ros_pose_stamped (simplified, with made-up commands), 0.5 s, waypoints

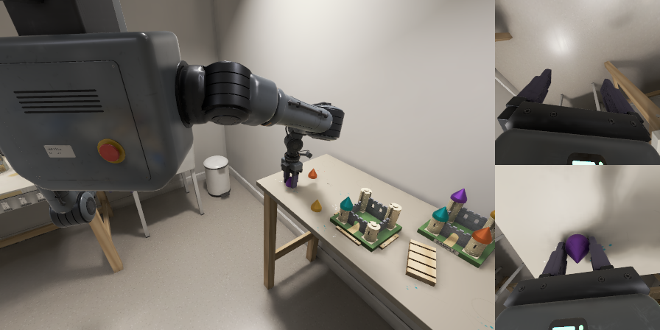R 483 -450 874, 0 0 -100, -82 -57 0, 43. L 419 349 876, 0 0 -100, 0 100 0, 94. Base. Camera -437 -318 1515, 86 6 -51, 5 -100 -3
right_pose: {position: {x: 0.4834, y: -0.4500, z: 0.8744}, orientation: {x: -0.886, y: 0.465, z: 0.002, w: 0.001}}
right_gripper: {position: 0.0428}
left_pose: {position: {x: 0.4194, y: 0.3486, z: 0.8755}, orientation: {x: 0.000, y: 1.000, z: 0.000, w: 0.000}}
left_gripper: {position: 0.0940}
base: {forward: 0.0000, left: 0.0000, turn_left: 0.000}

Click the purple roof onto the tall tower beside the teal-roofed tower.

right_pose: {position: {x: 0.4412, y: -0.5109, z: 0.9205}, orientation: {x: -0.885, y: 0.466, z: 0.002, w: 0.001}}
right_gripper: {position: 0.0333}
left_pose: {position: {x: 0.4194, y: 0.3485, z: 0.8755}, orientation: {x: 0.000, y: 1.000, z: 0.000, w: 0.000}}
base: {forward: -0.0001, left: -0.0002, turn_left: 0.000}
